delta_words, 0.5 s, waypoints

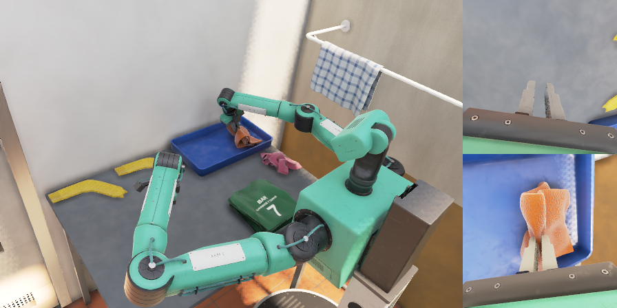R 113 1002 1511, 30 92 24, 72 -39 57, 7. L -152 922 881, -11 99 13, -35 -16 92, 16. Base. Camera 1100, 5 61 79, 100 -9 0

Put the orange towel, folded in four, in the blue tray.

R left 52 down 43 near 43 tipaway 3 tipright 4 close 2 L right 0 B500500500
